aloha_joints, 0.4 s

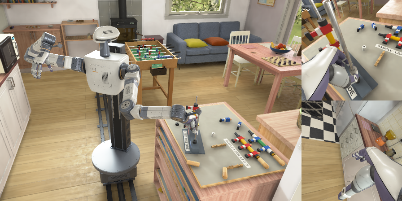R joints 116 73 -63 133 -81 104 -119, 360 -270 355, 0 0 -100, 100 0 0, 96, tips 15 -12 123, 21 106 124, 4 106 125, -13 107 122, -28 104 102. L joints 71 14 71 75 -106 -88 101, 332 728 139, -1 42 -91, 100 0 -2, 7, tips 15 -31 124, 15 -62 125, 7 -45 64, -10 -42 58, -22 -41 52. Torso joints 643. Base. Camera 1413 811 932, -82 -28 -49, -33 94 2
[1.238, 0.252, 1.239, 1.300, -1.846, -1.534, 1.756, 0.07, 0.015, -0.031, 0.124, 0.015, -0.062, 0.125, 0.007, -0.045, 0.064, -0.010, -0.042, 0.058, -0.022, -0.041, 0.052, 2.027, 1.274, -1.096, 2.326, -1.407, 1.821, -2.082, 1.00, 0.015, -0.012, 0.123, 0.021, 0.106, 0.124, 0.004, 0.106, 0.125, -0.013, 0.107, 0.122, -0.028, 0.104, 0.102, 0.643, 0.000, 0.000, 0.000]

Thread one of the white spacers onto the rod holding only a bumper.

[1.167, 0.236, 1.303, 1.281, -1.802, -1.488, 1.825, 0.00, 0.016, -0.037, 0.123, 0.016, -0.057, 0.124, 0.007, -0.045, 0.064, -0.010, -0.042, 0.058, -0.021, -0.041, 0.053, 2.029, 1.272, -1.095, 2.323, -1.405, 1.824, -2.082, 1.00, 0.015, -0.012, 0.123, 0.021, 0.106, 0.124, 0.004, 0.106, 0.125, -0.013, 0.107, 0.122, -0.028, 0.104, 0.102, 0.642, 0.000, 0.000, 0.000]
